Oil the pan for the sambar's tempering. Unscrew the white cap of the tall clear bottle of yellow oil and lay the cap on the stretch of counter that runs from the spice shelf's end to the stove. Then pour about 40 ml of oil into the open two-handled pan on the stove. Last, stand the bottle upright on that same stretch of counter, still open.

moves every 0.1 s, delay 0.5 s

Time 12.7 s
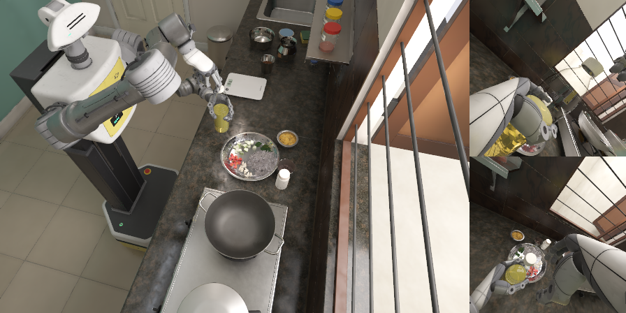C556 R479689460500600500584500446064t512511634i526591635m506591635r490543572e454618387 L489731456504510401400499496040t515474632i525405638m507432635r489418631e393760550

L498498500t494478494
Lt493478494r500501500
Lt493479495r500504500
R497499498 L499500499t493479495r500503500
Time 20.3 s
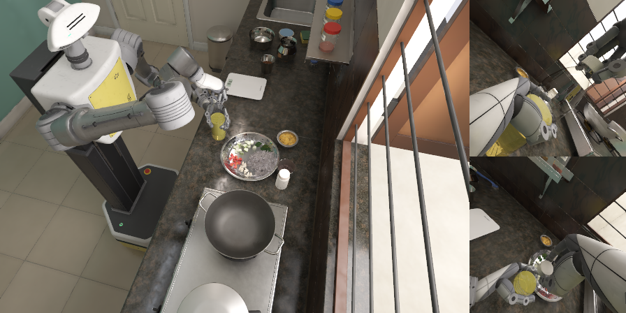C556 R485714464500600500600500493015t516535633i523573636m505560632r489547560e463636381 L486745457503511401400499497041t515474632i526402638m508431636r489417631e387758554

Rt500501499i500500499 Lt495479495r500503500
Rt500501499i500500499m500501499 Lt495479495r500505500
Rt500497500i500504500m500505500 Lt495479495
Rt498491500i501508500m501514501r500498505 Lt495479495r500497500
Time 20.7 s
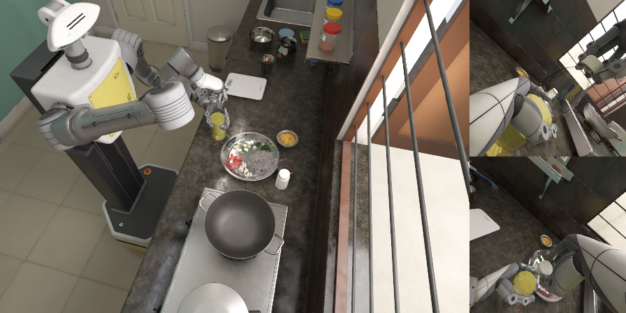C556 R485714464500600500600500493017t516534633i524573636m505561633r489547560e463636381 L486745457503511401400499497041t515474632i526402638m508432636r489420631e387758554

Rt498489501i503509500m501519502r500497507 Lt495478495
Rt499493501i503504500m502518502r500497507 Lt495479495
Ri502499500m502507501r500499506 Lt495479495r500502500
Rt500501501i501496500m501498501r500500505 Lt495479495r500505499
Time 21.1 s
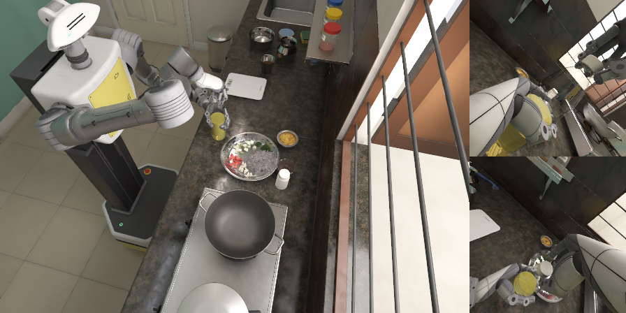C556 R485714465500600500600500494021t516532633i522576635m505563633r489547560e462635381 L486745457502511401400499497041t515474632i526402638m508431636r489420631e387757555

Rt500501500i500495500r500500503 Lt495479495r500504500
Rt500502500i500499500m500500499 Lt495479495r500497500
Rt501507499i500497500m500498499r500500499 Lt495478495
Rt500501500m500498500r499500500 Lt495479495
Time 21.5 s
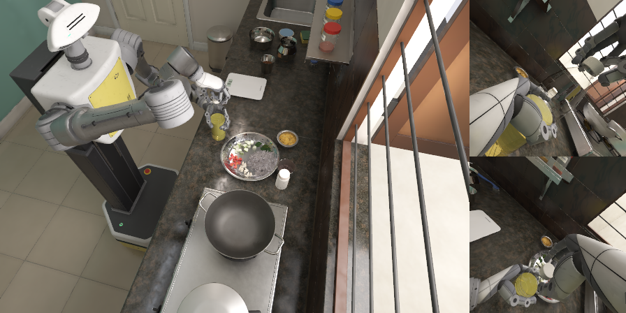C556 R485714465500600500600500494044t514522634i525584636m506581635r489544567e462635381 L486745457502511401400499498041t515474632i526402638m508431636r489417631e388758554

Rt500499500i500498500r499500500 Lt495479495r500503500
Rr500500501 Lt495479495r500505500
Lt495479495
Rt500499500 Lt495479495r500497500
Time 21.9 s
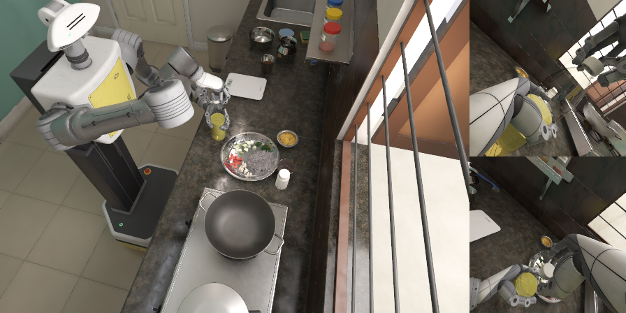C556 R485714465500600500600500494040t514523634i526580636m507580635r489543571e462635381 L486745457502511401400499498041t515474632i526402638m508431636r489420631e388758554

Rt500503500i500496500m500496500 Lt495478495
R500500500t501504500i500494500m500495500 Lt495479495m499511496
Rt501504500m500495500 Lt495479495r500502500
R500500500t501504500i500494500m500495500 Lt495479495r500505500
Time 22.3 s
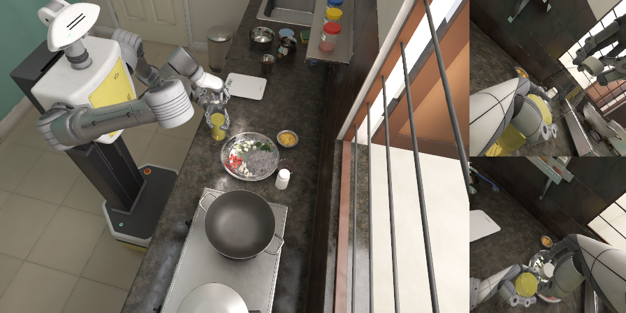C556 R485714465500600500600500494038t514524634i526578636m507578635r489543571e462635381 L486745457502511401400499498041t515474632i526402638m508431636r489420631e388758554

Rt501504500i500494500m500499500 Lt495479495r500504500
Ri500494500m500501500 Lt495478495r500497500
Rt501509498i499495498m500494498r500500499 Lt496478495
Rt503529489i497485494m499484493r500500497 Lt495479495
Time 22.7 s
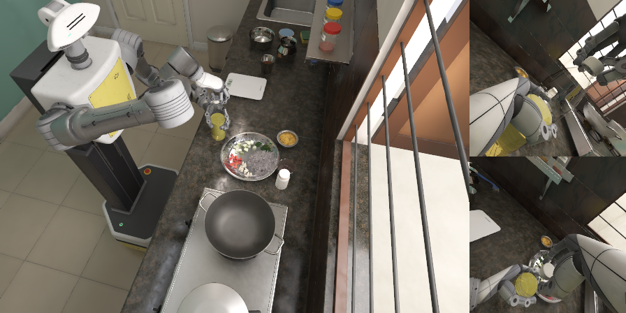C556 R485714465500600500600500494033t515526634i526575636m507575635r489544572e462635381 L486745457502511401400499498041t515474632i526402638m508431636r489417631e388758554

Rt504534486i497483493m499482492 Lt495478495r500502500
Rt504535485i497482493m499482492r500500497 Lt495478495r500505499
Rt504536484i497481493m500481492r500500497 Lt495479495
Rt504537483m500480491r500500497 Lt495478495r500498500
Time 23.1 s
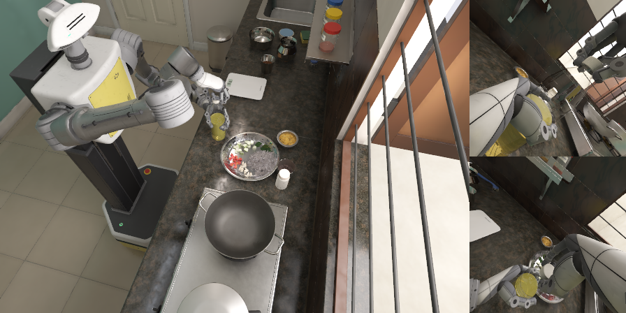C556 R486714465500600500600500494027t515529634i526570636m507573636r489544572e462635382 L486745457502511401400499498041t515474632i526402638m508431636r489420631e388758554

R499497499t504537483i497480492r500500497 Lt496478495r500496501
R500496499t504538482i497479492m500479491r500501497 Lt495479495
Rt504539481m500478490r500501497 Lt495478495r500502500
Rt505544477i496476490m499476488r500501497 Lt495479495r500504499
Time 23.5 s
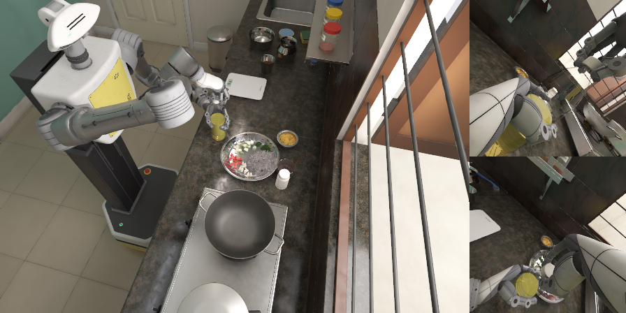C556 R485714465500600500600500494022t516532633i526568635m506571635r489544569e462635382 L486745456502511401400499498041t515474632i526402638m508431636r489419631e388758554

Rt506548472i496474488m498473486r500501497 Lt495479495r500503500
Rt506549472i496473488 Lt495479495r500497500
R499497499500499499500t506548472r500501498 Lt495479495
R499497499500494499500t506548472i490483492m499471485r500501499 Lt495479495
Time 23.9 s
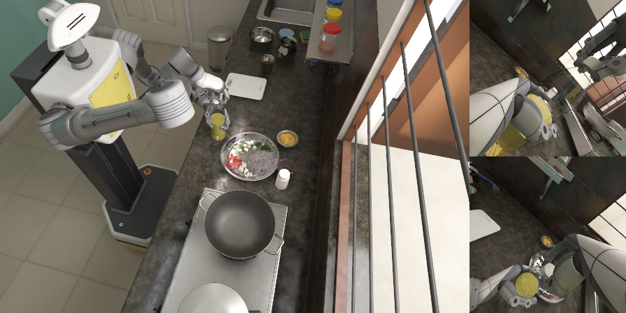C556 R485714465500600500600500494021t516532633i526568635m506571635r489544565e462635382 L486745456502511401400499498041t515474632i526402638m508431636r489417631e388758554

R499497499500490500500t506548472 Lt495479495r500504500
R499497498500485500500t506548472i491482492 Lt495479495
R499497498500482500500t506547473i494478490 Lt495479495
R500497499500481500500t506546473 Lt495479495r500496500
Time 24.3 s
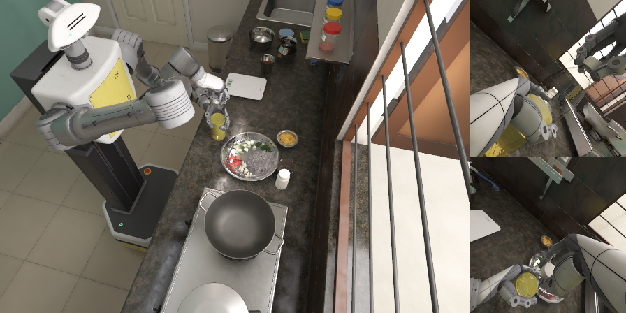C556 R486714465500600500600500494017t516533633i532562633m507572635r489545561e462635382 L486745456502511401400499498041t515474632i526402638m508431636r489419631e388758554

R500497499501481500500t506546473i496476488m503471484 Lt495479495
R500497499501480500500t505546473e498503479 Lt495479495
R499497499501479500500t505546473 Lt495479495r500503500
R499497499501478500500t505546473 Lt495479495r500505500
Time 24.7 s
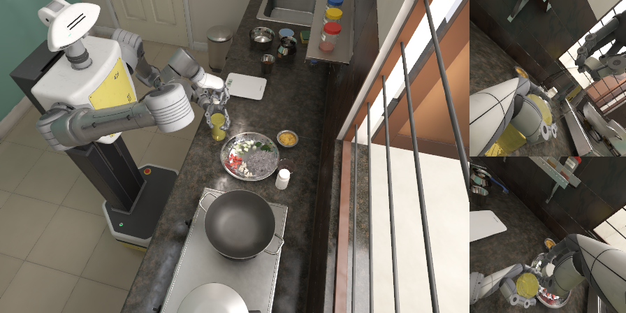C556 R485714466500600500600500507018t516534633i526566635m503572635r489546560e462636378 L486745456502511401400499498041t515474632i526402638m508431636r489420631e388758554

R499497500501479500500t505545474 Lt495479495
R500497500501485500500t505545474i490477489m502472485 Lt495480495i499506501r500497500
Rt505544474m502470483 Lt495480495m499511497
Rt505545474 Lt495480495
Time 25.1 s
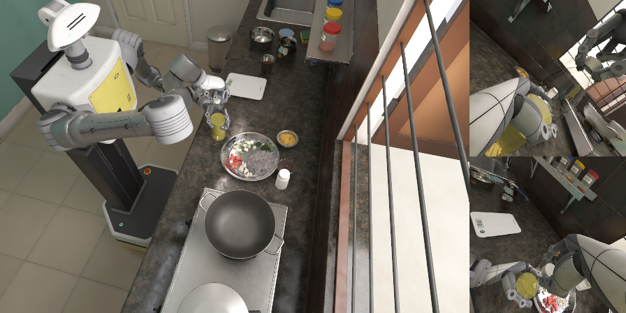C556 R486714465500600500595500532018t516534633i530565634m503571635r489546560e462638371 L486745456503511401400499497041t515473632i526402638m508431636r489417631e387758554

Rt505545474m499470483 Lt495480495r500502500
R499497500500496500500t505545474i488479490 Lt495480495r500505499
R499497499500492500500t505545474m500469483 Lt495480495
R499497499500487500500t505545474m501469482 Lt495480495r500498500
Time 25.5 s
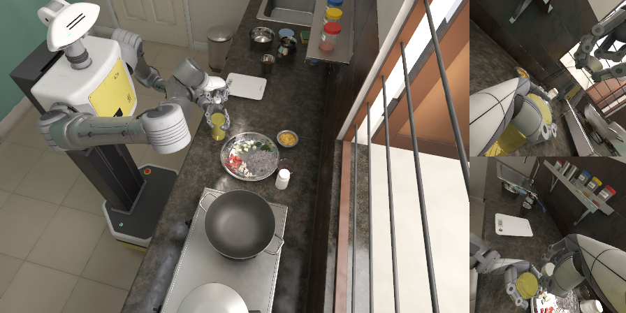C556 R486714465500600500584500554016t516535632i532564634m504572636r489546560e461639365 L486745457504511401400498496040t515473632i525401638m508431635r489420631e386758553

R500496498500483500500t505545474 Lt495480495i500508501r500495501
R501496499500481500500t505545474i497477489e496497490 Lt495480495r500496501
R501496499501480500500t505545474e495493492 Lt495480495r500502500
R501497498500481499500t504545474i501478490m500470483 Lt494480495r500505499
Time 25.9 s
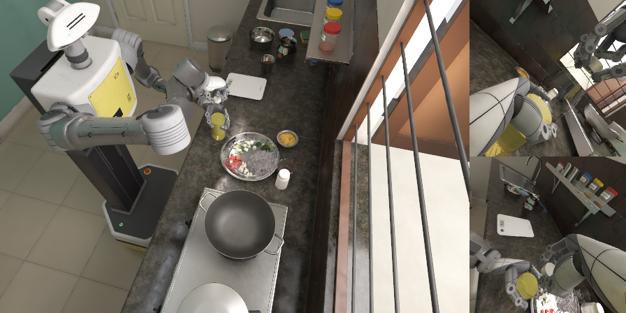C556 R485714465500600500583500556017t516535632i529564634m503572636r489546560e461640364 L486745457503511401400498497041t515473632i525400638m508431636r489421631e387758553

R501497498500488499500t504545474i504479491m500472484 Lt494481495r500504499
Rt504545474 Lt494481495r500497500
Rt503544475i497491496m499469482 Lt494481495r500496501
Rt503542475i499495497m501467480 Lt494481496m499512496
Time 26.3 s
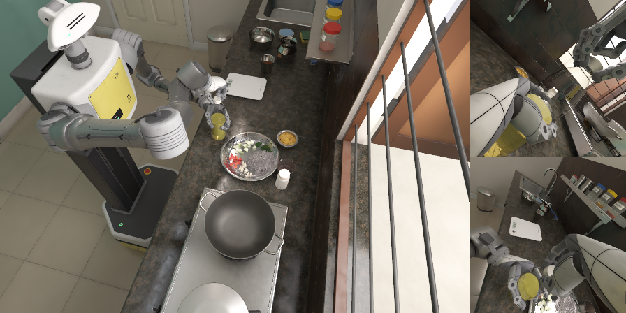C556 R485714466499600500569500572017t516535632i521565634m505572636r489546560e460640361 L486745456502511401400498498040t515472632i525401638m508431636r488417631e388758554

R498499499t502542475 Lt494481496r500503500
Rt502542475i499495497m497469481 Lt494481495
Rt502541476i499496498m498468481 Lt494480495r500502500
R501499499t502541476i499497499 Lt494480495r500497500
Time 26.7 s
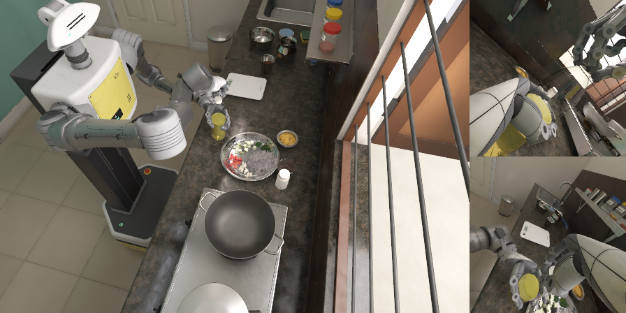C556 R485714466500600500556500583010t517537632i524554630m504572636r489546560e459638359 L486745456501511401400498499040t515472632i525400637m507431636r489420630e389757555

Rt501536481m498472485 Lt494481495
Rt499516494i500499500m500487495 Lt494481495
Rt500499500i500501500m501500500 Lt494481495r500503500
Rm503502500 Lt501476493i498513501m499512495r500505499
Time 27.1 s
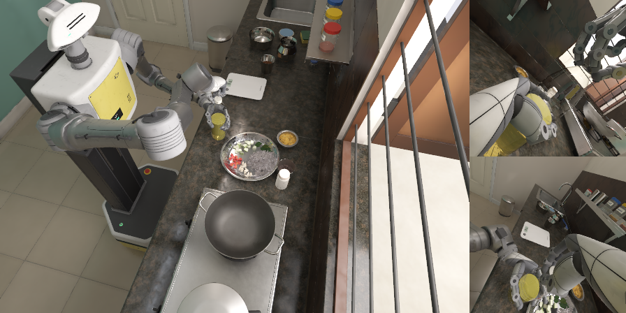C556 R485714466500600501555499583009t517538631i524554630m507572636r489546560e459638359 L486745456501511401400498499041t515472632i525400637m507431636r489420631e389757555

Rt499497500i500502500m501502500 Lt501476493r500504500
Rt500498500m501502500 Lt501476493i499512501r500497500
Rt500497500i500503500m501503500 Lt501477493
Rt498491501i501508502m500506500r500499502 Lt501477493i500509501
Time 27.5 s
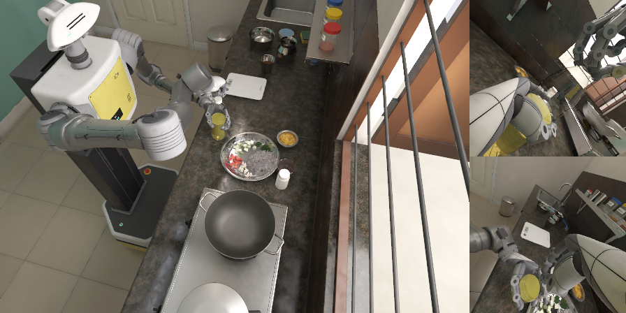C556 R484714466500600501555499584005t517542631i523554630m504572635r489546560e460639359 L486745456500511401400498499040t515472632i525400637m507431636r488417631e389757556

Rt497486502i502515504m500507500r500499506 Lt501477493r500502500
Rt497484503i502516504m499504500r500498508 Lt501477493r500505500
Rt498488502i501513503m499500500r500498507 Lt501477493r500504500
Rt500498501i501508502m499498500r500499505 Lt501477493i499507501r500497500
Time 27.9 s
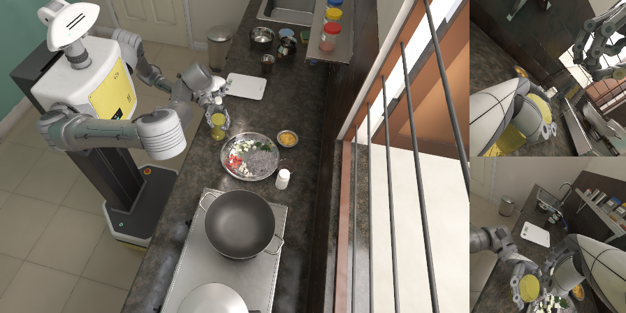C556 R485714466500600501555500583011t517537631i523555630m507574636r489546560e459638360 L486745456501511401400498499037t515471632i524403637m507431635r489421631e389757555

Rt500503500i500504501m500497500 Lt501477493
Rr500500502 Lt501477494m499510497
Lt500477494r500502500
Rt500501500 Lt500476494r500505500
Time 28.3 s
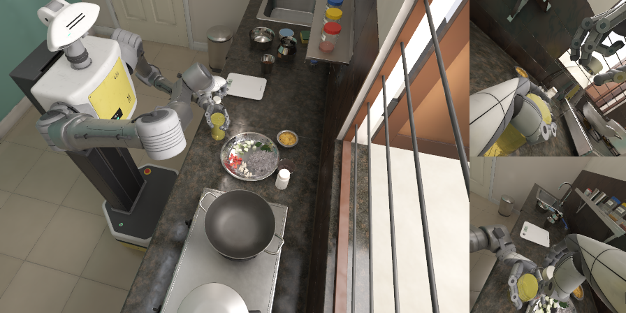C556 R485714466500600500556500583035t514524633i525569634m507581636r489545565e459638359 L486745456502511401400499498037t515471632i525404638m507432635r489420631e388757555

Lt500476494i500508501
Lt500476494r500497500
Lt500476493
Lt500476493m499509497
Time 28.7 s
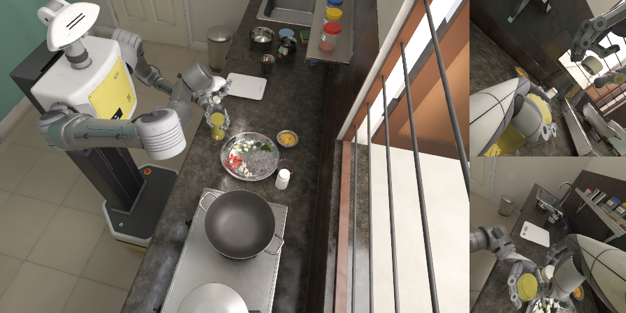C556 R485714466500600500555500583039t514523634i525577636m507578636r489544570e459638359 L486745456502511401400499498038t515472631i524403638m507432635r488417631e387757555

Lt500476493r500502500
R499500499 Lt500476494r500505500
Lt500476494
Lt500476494r500497500
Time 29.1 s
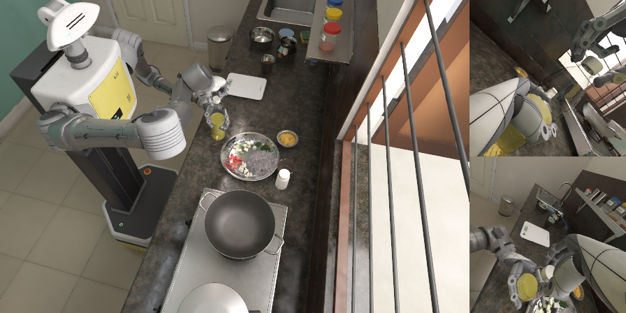C556 R485714466500600500555500583038t514523634i525577636m507577636r489543571e459638359 L486745457502511401400500498038t515472632i525403638m507432635r488421631e387757554

R499500499 Lt500476493
Lt500476493
Lt500476493r500502500
R500498498 Lt500476494r500505500
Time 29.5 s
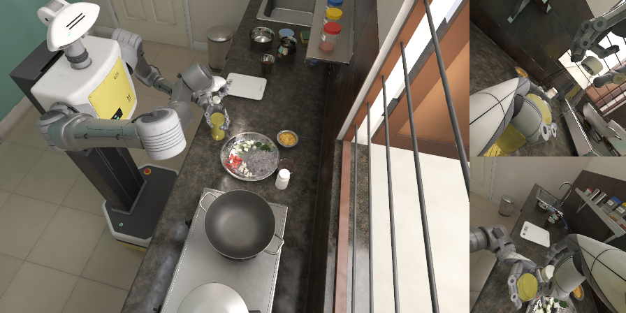C556 R485714466500600500555500583038t514524634i525577636m507577636r489543571e459638359 L486745456502511401400500498038t515472632i525403638m507432635r488420631e387757554

R502496496 Lt500476494
R504495495 Lt500476494r500498500
Lt500476493r500496500
R500499498 Lt500476493
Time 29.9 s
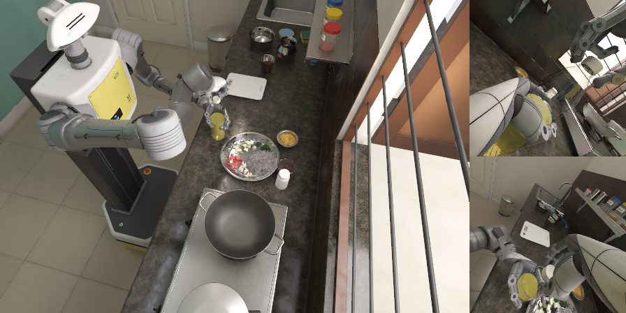C556 R485714466500600500555500583038t514524634i525577636m507577636r489543571e460638359 L486745456502511401400500498038t515472631i525403638m507432635r488417631e387757554

Lt500476493r500501500
Lt500476494r500504500
Rt500502500i500497500m500497500 Lt500476494
R498501499t501505500i500494500m500494500 Lt500476494r500498500
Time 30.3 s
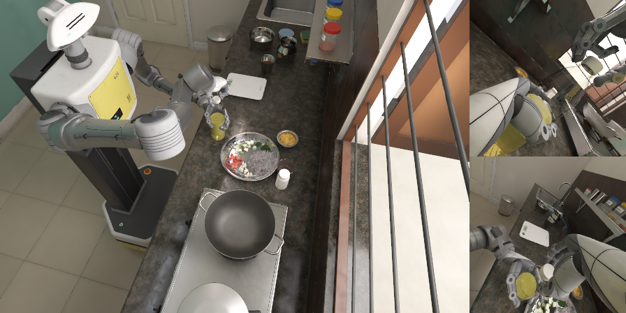C556 R486713465500600500555500583038t514524634i525577636m507577636r489543571e459638359 L486745456502511401400500498038t515472632i525403638m507432635r488421631e387757554

Lt500476493
R498501499t501504500i500494500m500494500 Lt500476494
Rt501504500i500500499m500494500 Lt500476494r500501500
Rm500499499 Lt500476494m500508498r500503500
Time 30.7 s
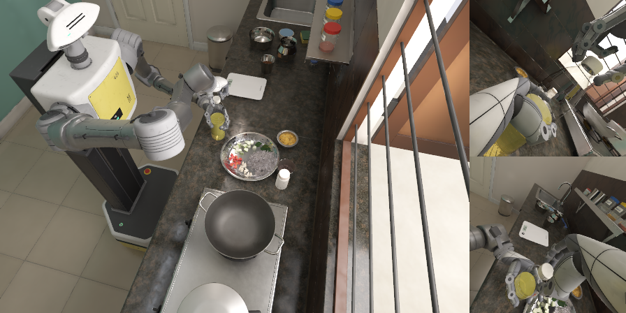C556 R487713464500600500555500583038t514524634i525577636m507577636r489543571e459637358 L486745457502511401400500498038t515472632i525403638m507432635r488419631e387757554

R499500499500498500500t500505499i500495499m500497498 Lt500476493i499507501
R499499499500494500500t502526491i498483496m499487494r500500498 Lt500476493r500498500
R499499499500489500500t504538483i497476493m499479491r500500497 Lt499476493m499509497
R499499499500484500500t504538483i497477492m499480491r500500497 Lt499476494
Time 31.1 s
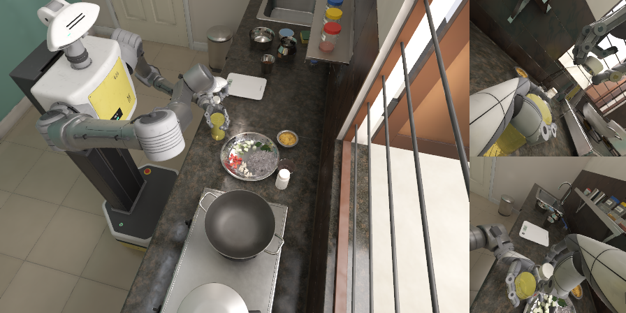C556 R486714464500600500555500583028t515528634i526573636m507572636r489543571e459638358 L486745456502511401400500498038t515472632i525404638m507432635r488418631e387757554

R499499499500482500500t504539482i496475491m499480491r500500497 Lt499476494r500502500
R498499499500481500500t505543478i496472489m499478489r500500497 Lt499476493r500504500
R498498499500480500500t506547474i495469487m500476488r500500497 Lt500476493r500503500
R499498499500480500500t506548472i495468486m500474487r500501497 Lt499476494r500497500
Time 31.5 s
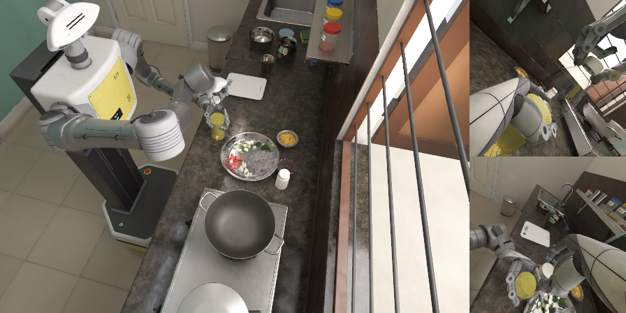C556 R486714464500600500552500585024t515531634i526572636m507570635r489544571e459637358 L485745456502511401400500498039t515472632i525403638m507432636r488420631e387757554

R499498500500483500500t506547472r500501497e505512500 Lt499476494
R499497500501490500500t506546473m505475486r500501497 Lt499476494i500508501
Rt505545474i491467485m502475487r500501497 Lt499476494m499507498r500503500
R496497499500498501500t505545474i490466484 Lt499476494r500505500
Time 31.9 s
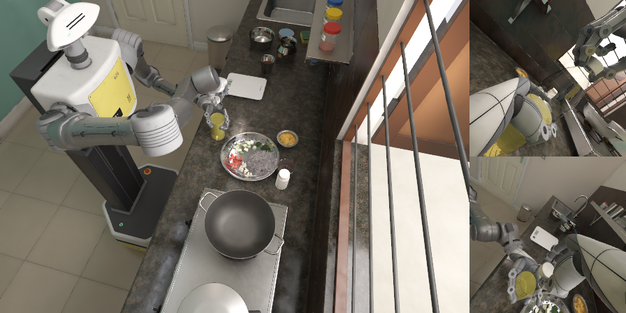C556 R486714464500600500531500595020t516533633i526571636m505568634r489544567e458634359 L486745456503511401400500497039t515472632i525403638m507432635r488420631e387758553

Rt506546473r500501498 Lt499476494
Rt506546473r500501499 Lt499476494r500497500
R498497500500497501500t505546473 Lt499475494
R498497500500490501500t505546473 Lt499475494
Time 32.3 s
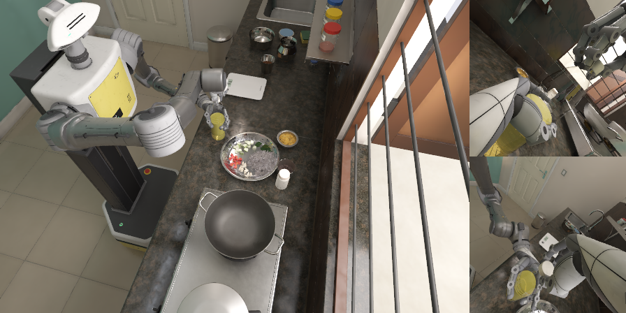C556 R487714464501600500509500600017t516535633i530571636m505566634r489545562e459636360 L486745457503511401400500497038t515473632i525404638m507433635r488417631e386758553

R498497500500482501500t505546473i490466483 Lt499476494r500501500
R498497499500472501500t505545473i490465483e512537503 Lt499475493r500504500
R497497499500465501500t505546473m501478488 Lt499475493
R497497500500461502500t505546473m501480489 Lt499476493r500499500
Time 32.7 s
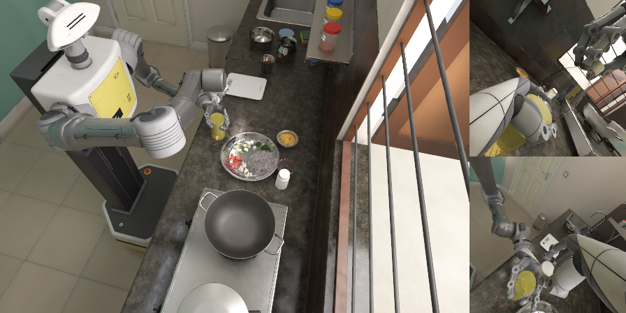C556 R487714464501600500508500600017t516535633i530571636m504566634r489546560e459637360 L485745456503511401400500497038t515473632i525404638m507433635r488421631e386758553

R497497500500459502500t505546473i492463482m500488493e513532530 Lt499476494r500496500
R497497500500459501500t506549471i491458480m499491497 Lt499476494
R497497499499459500500t506549471m500499502 Lt499476494i498506501r501500500
R497497498499459500500t506548471i494456479e506509542 Lt499475493r500504500
